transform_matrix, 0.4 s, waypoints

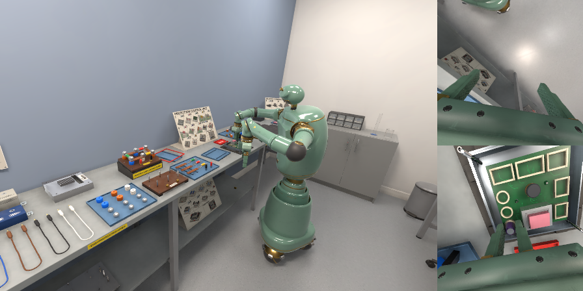R 468 -229 47, 1 -1 -100, 55 84 0, 21. L 433 331 123, 1 0 -100, -1 100 0, 110. Base. Camera 535 1407 627, 4 -93 -37, -100 -7 7
right matrix: -0.837 0.548 0.015 0.468 0.548 0.837 -0.005 -0.229 -0.015 0.003 -1.000 0.047; gripper: 0.021
left matrix: -1.000 -0.006 0.005 0.433 -0.006 1.000 -0.001 0.331 -0.005 -0.001 -1.000 0.123; gripper: 0.110
base: 0.000 0.000 0.000

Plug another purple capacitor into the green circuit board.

right matrix: -0.837 0.547 0.014 0.467 0.547 0.837 -0.005 -0.230 -0.015 0.003 -1.000 0.077
